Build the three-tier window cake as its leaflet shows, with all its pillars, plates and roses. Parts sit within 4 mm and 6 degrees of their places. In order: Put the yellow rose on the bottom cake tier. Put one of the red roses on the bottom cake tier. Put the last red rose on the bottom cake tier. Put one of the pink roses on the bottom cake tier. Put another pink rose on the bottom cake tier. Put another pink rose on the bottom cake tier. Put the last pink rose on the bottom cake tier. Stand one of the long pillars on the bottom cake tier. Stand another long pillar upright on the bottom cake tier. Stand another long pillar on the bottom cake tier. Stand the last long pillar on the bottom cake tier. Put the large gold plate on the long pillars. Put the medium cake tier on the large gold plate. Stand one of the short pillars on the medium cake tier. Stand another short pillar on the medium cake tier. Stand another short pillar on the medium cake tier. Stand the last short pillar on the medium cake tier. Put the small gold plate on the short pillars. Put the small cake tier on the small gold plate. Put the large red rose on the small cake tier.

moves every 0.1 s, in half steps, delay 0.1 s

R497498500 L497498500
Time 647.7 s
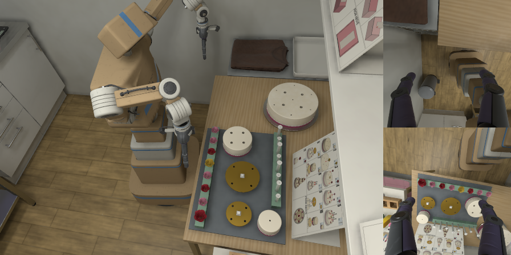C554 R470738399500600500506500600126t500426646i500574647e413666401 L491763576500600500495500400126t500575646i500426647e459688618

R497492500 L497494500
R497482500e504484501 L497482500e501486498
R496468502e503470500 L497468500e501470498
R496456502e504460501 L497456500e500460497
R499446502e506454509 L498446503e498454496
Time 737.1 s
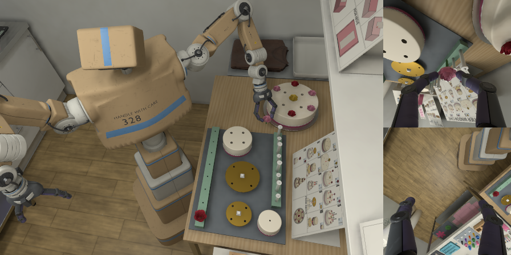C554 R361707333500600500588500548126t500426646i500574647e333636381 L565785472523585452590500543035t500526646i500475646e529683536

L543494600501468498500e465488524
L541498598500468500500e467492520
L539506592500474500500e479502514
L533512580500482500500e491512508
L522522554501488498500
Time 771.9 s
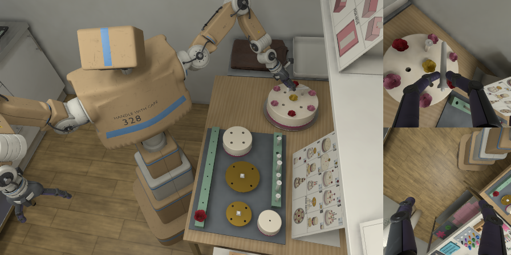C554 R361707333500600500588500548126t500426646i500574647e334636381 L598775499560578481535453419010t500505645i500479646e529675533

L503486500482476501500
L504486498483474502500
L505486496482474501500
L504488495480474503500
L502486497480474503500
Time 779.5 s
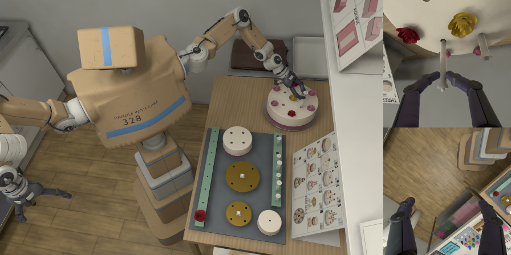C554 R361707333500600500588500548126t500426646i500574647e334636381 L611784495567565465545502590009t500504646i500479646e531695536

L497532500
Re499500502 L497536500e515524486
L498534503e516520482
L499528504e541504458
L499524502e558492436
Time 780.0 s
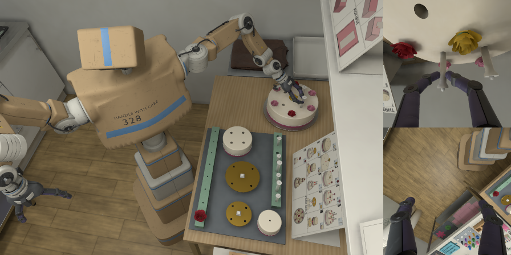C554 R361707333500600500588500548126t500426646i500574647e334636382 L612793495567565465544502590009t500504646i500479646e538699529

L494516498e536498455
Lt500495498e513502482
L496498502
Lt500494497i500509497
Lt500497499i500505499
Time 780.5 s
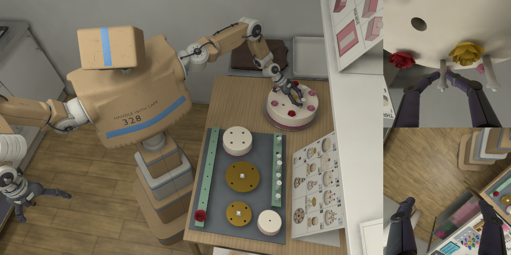C554 R361707333500600500588500548126t500426646i500574647e333636382 L611796495567565465544502590009t500504646i500479646e543699523

L498496499t500499500i500502500
L497496498t500501500i500499500
L495496496t500503500i500497500
L495496496t500505500i500495500e506494495
Lt500526500i500485500e507496490
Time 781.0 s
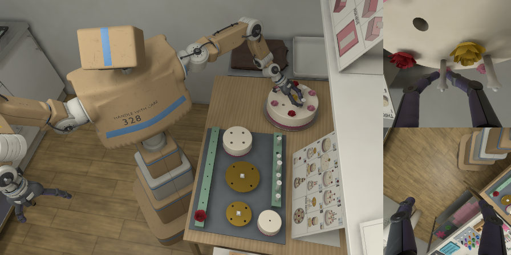C554 R361707333500600500588500548126t500426646i500574647e333636382 L611796495567565465544502590013t500507646i500477647e543698523

L495496496t500523500i500489500
Li500496500
L496492499i500503500
Re503500500 L496476499e493482510
L497456500e484464518
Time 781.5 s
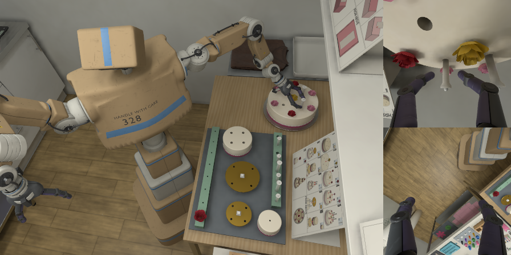C554 R361707333500600500588500548126t500426646i500574647e334636382 L610795494567565465544502590046t500530646i500468647e543697523

L499448502
L498450499
L498470499
hold
hold
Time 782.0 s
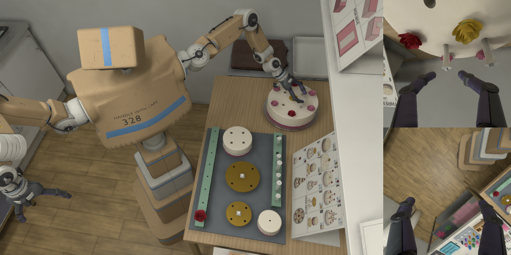C554 R361707333500600500588500548126t500426646i500574647e334636382 L610785493567565465544502590044t500530646i500469647e539690528

L497496500
hold
L497494498
L496486485
L495476466502504501500
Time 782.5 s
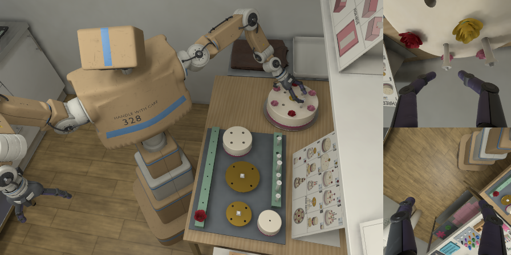C554 R361707333500600500588500548126t500426646i500574647e334636382 L611785493567565465544502590044t500530646i500469647e538689528

L494478435502512504500
L493484410502518507500
L491492396504522508500
L489498392507526508500
L484500395507528508500
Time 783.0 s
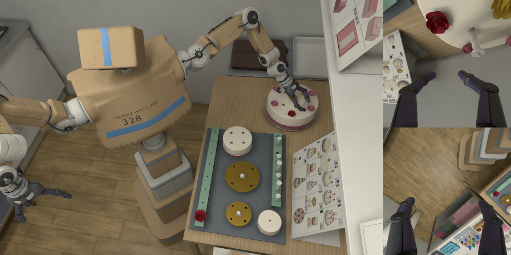C554 R361707333500600500588500548126t500426646i500574647e334636382 L609782468557570457559501581044t500530646i500470647e542690524

L477502395507528508500
L467502398508526509500
L457502398508528509500
L449500404508528506500
L442500411508526506500
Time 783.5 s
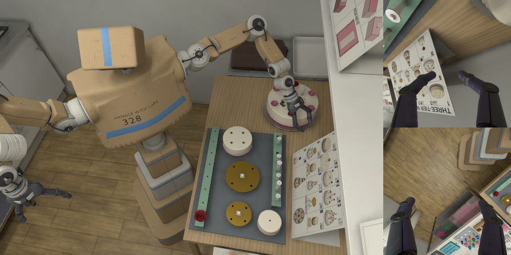C554 R361707333500600500588500548126t500426646i500574647e333636382 L601784442541577450576501565044t500530646i500470647e548697515

L431502415509526504500
L423502419509528504500
L421504425511528506500
L417506427511526506500
L421512435508522503500
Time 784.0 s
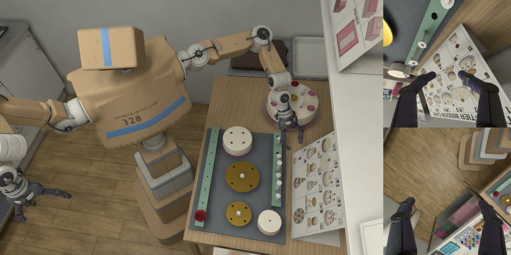C554 R361707333500600500588500548126t500426646i500574647e333636382 L581786420524583449590500544044t500530646i500470647e553703503

L429520444506516502500e513518442
L450526463504510501500e508520456
L478526483e502520477
L490520497e501510488
hold
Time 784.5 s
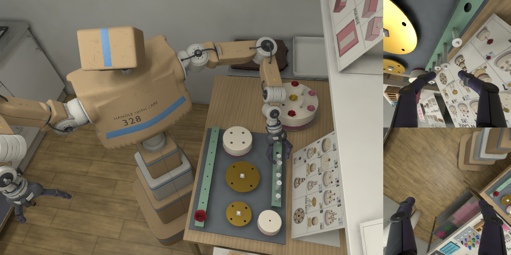C554 R361707333500600500588500548126t500426646i500574647e333636382 L568793409518585451594500534044t500530646i500470647e554708494

hold
hold
L500514500t500495500i500505500
L498530499
L497536500t500495500i500505500
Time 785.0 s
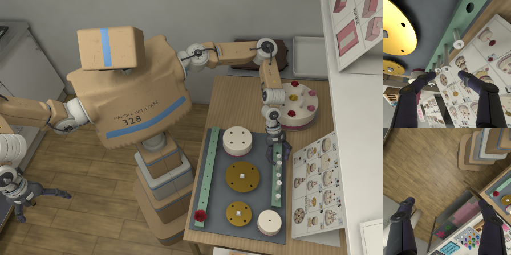C554 R361707333500600500588500548126t500426646i500574647e333636382 L568795409518585451594500534039t500528646i500472647e555709493

L498532503t500495500i500505500
L498520503t500495500i500505500
Lt500495500i500505500
Lt500495500i500505500
Lt500495500i500505500
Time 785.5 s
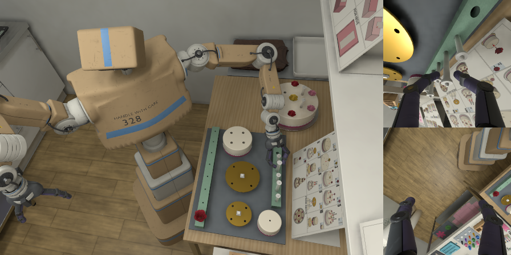C554 R361707333500600500588500548126t500426646i500574647e333636382 L568801409518585451594500534024t500520646i500479647e554711492

Lt500495500i500505500
Lt500495500i500505500
Lt500495500i500505500
Lt500495500i500505500
Lt500499499i500504498
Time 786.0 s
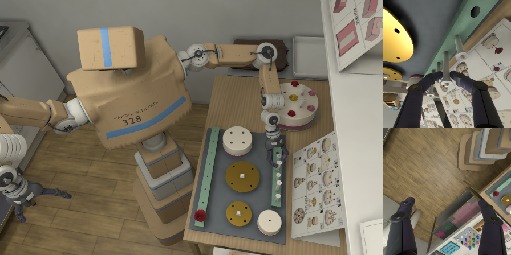C554 R361707333500600500588500548126t500426646i500574647e333636382 L568801409518585451594500534011t500512646i500485647e554711492

Lt500495497i500510495
Lt500491495i500515493
Lt500489496i500515494
Lt500490496
hold
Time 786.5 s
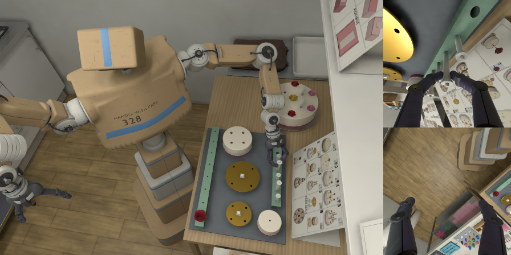C554 R361707333500600500588500548126t500426646i500574647e333636382 L568801409518585451594500534008t500512645i500487646e554711492

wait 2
L499488502
L499468502
L499446502
L499428502
L500414510500494500500
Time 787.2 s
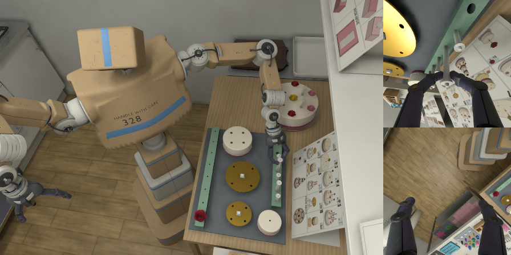C554 R361707333500600500588500548126t500426646i500574647e333636382 L568791409519585450594500534008t500512645i500487646e554707495

L502404524500484500500
L508406546500474500500
L516422572502468501500
L521446591502468501500
L523470602500466500500
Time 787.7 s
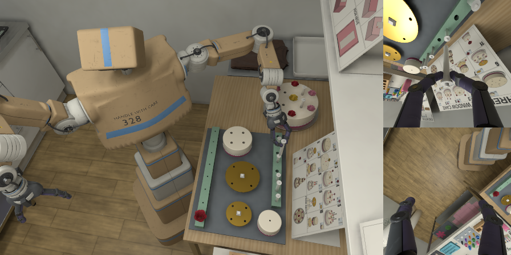C554 R361707333500600500588500548126t500426646i500574647e333636382 L572770424529585456583500555008t500512645i500487646e551698508

L525486606500466500500
L524494608502466501500
L524496608502466501500e456480565
L525498609500466500500e450478563
L525498609500468500500e451478555
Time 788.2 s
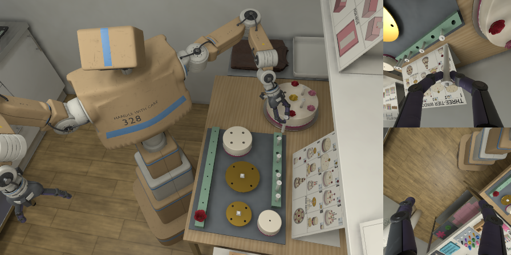C554 R361707333500600500588500548126t500426646i500574647e334637382 L579769454542585467561500579008t500512645i500487646e539690527

L524496608500468500500
L524494608501466498500
L524496611503466500500
L525496609500466500500
L525496609500466500500
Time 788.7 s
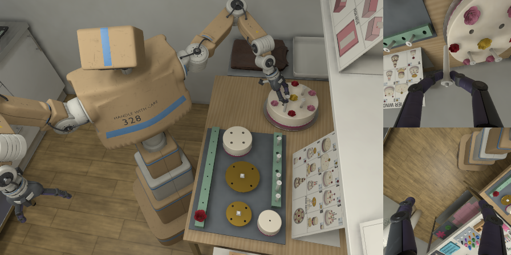C554 R361707333500600500588500548126t500426646i500574647e334636382 L587768484550585482534500594008t500512645i500487646e526685539

L525496606501466498500e466496522
L524498608501466498500e467500520
L522502607500468500500e474500515
L523508600500474500500e482504511
L519516584501480498500
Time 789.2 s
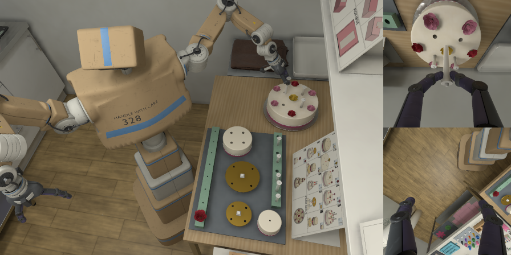C554 R361707333500600500588500548126t500426646i500574647e334636381 L594770515553585498504500600008t500512645i500487646e517684544

L509526552
L503524522
L500510507
hold
hold
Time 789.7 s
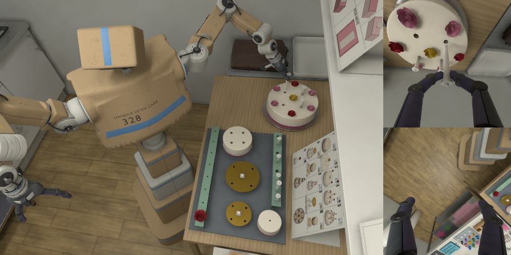C554 R361707333500600500588500548126t500426646i500574647e334636381 L596774520553585500501500600008t500512645i500487646e517686545

L499508502500500503500
L502520501
L500522500
L497520500
L497518500
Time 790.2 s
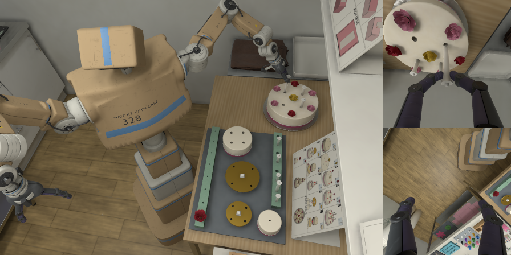C554 R361707333500600500588500548126t500426646i500574647e334636381 L596779520552585500501499600008t500512645i500487646e519688544

L497520500
L497526500
L497532500
L497536500
L497536500
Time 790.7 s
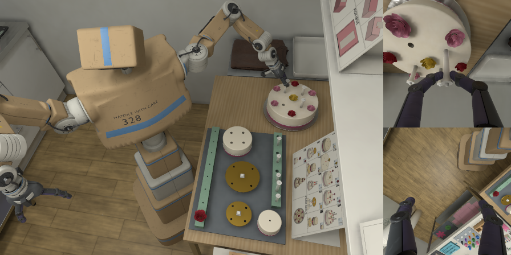C554 R361707333500600500588500548126t500426646i500574647e334636381 L596788520552585500501500600008t500512645i500487646e522692542

L499534502
L496528502e511520496
L496514502e503514500
hold
L497498500
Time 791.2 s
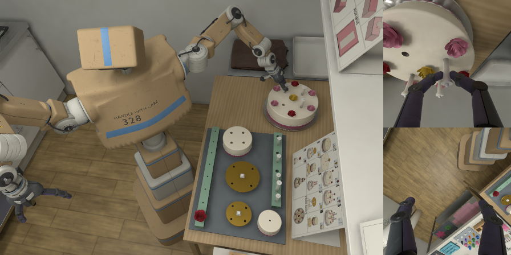C554 R361707333500600500588500548126t500426646i500574647e334636381 L596794520552585500501499600008t500512645i500487646e524696541

hold
Lt500493497i500511496
Lt500498499i500504499
Lt500501500i500499500
L497496500t500503500i500497500
Lt500505500i500495500
Lt500518500i500483500
L499494502t500515500i500486500
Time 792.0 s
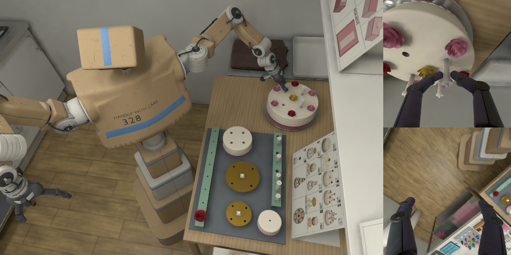C554 R361707333500600500588500548126t500426646i500574647e334636381 L596794520552585500501499600018t500517646i500482646e524696541

L497474500
L498452499i500497500
L500436490
L504430475500504500500
L515444444500512500500
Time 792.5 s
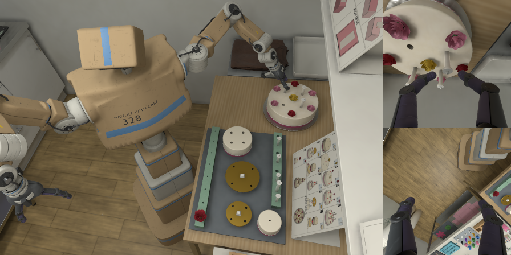C554 R361707333500600500588500548126t500426646i500574647e334636381 L596784518552585499502500600043t500530646i500470646e522690542

L525464414500520500500
L530482397500526500500e547512468
L529496394500526500500
L527502390500528500500
L521502393498528499500
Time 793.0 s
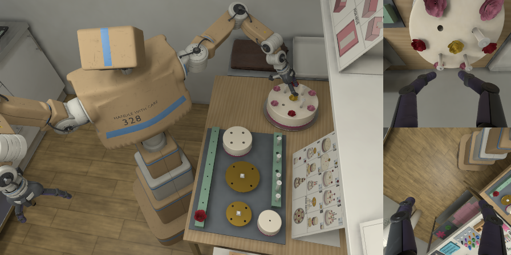C554 R361707333500600500588500548126t500426646i500574647e334636382 L604778494551586489522499598043t500530646i500470646e534692533

L513504390498528499500
L507504388498528499500
L502504391500526500500
L495504391500526500500
L486504392498528499500
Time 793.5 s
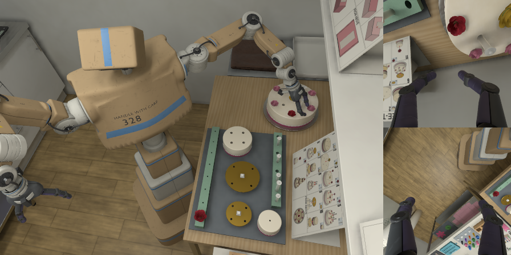C554 R361707333500600500588500548126t500426646i500574647e334636382 L607780463546586476547500589043t500530646i500470646e546696518

L481502393498528499500
L471504393498528499500
L464504395498526499500
L459504399500526500500
L451504398500528500500
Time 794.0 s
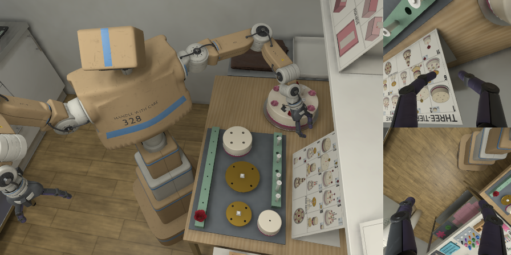C554 R361707333500600500588500548126t500426646i500574647e333636382 L599783430537585464569500572043t500530646i500470646e553701503

L443502402498528499500e516508439
L437504407498528499500
L432502411500528500500
L428504416500528500500
L425504416498528499500
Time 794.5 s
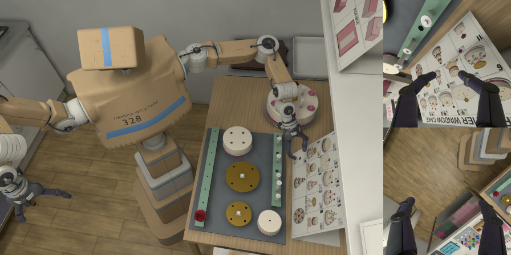C554 R361707333500600500588500548126t500426646i500574647e333636382 L584784407528585456585500553043t500530646i500470646e556704487

L423508422500526500500
L424514425499522502500
L433522432499518502500e495512434
L455528456500512500500e493516452
L476528479e493520472
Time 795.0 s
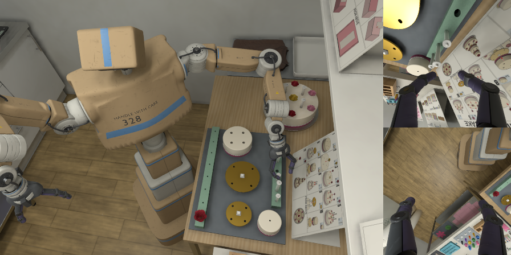C554 R361707333500600500588500548126t500426646i500574647e333636382 L565789386518585451594500535043t500530646i500470646e555708471

L491516496e497508488
hold
hold
hold
L499516502t500496500i500505500
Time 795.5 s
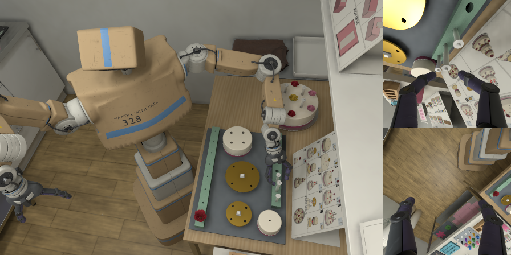C554 R361707333500600500588500548126t500426646i500574647e333636382 L563793385518585451594500534043t500530646i500470646e555709470

L497532500
L497536500t500496500i500505500
L498534503t500496500i500505500
L498520503t500496500i500505500
Lt500496500i500505500
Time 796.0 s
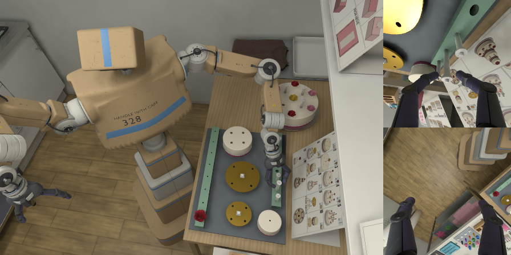C554 R361707333500600500588500548126t500426646i500574647e333636382 L563801385518585451594500534031t500524646i500477646e554714468

Lt500496500i500505500
Lt500496500i500505500
Lt500496500i500505500
Lt500496500i500505500
Lt500496500i500505500
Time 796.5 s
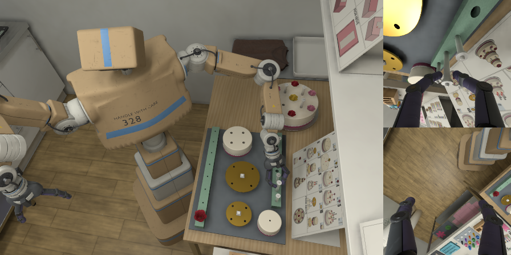C554 R361707333500600500588500548126t500426646i500574647e333636382 L563801385518585451594500534016t500517645i500485646e554714468

Lt500496500i500505500
Lt500496500i500505500
Lt500499500i500503499
Lt500495498i500509496
Lt500491496i500515493
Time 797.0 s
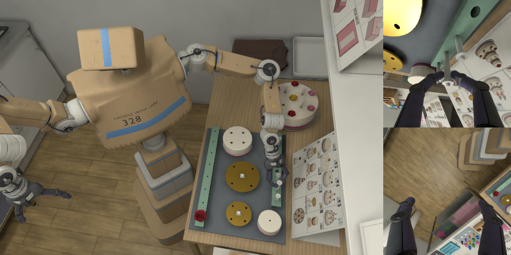C554 R361707333500600500588500548126t500426646i500574647e333636382 L563801385518585451594500534010t500515646i500488647e554714468

Lt500490496i500515493
Lt500489496i500516493
hold
Lt500490496
hold
L499486502
L499466502
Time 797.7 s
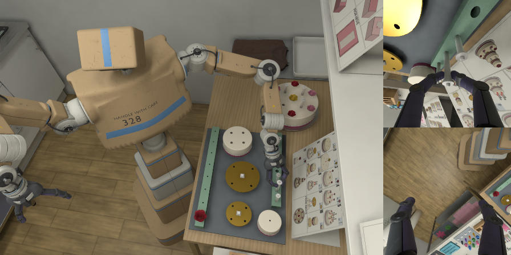C554 R361707333500600500588500548126t500426646i500574647e333636382 L563800385518585451594500534008t500514646i500489646e554713468

L499444502
L499428502
L506416509500494500500
L512404521500488500500
L523408540500484500500
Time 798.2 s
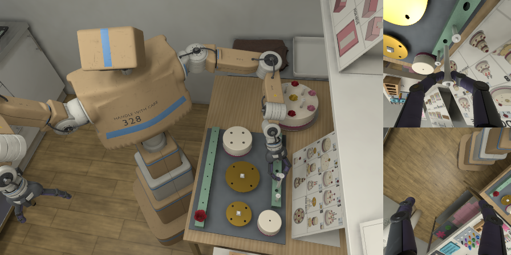C554 R361707333500600500588500548126t500426646i500574647e333636382 L565781387520585451592500538008t500514646i500489646e556705473

L536422562500480500500
L547446578502478501500
L554470588502478501500
L553486593500478500500
L552492597500476500500
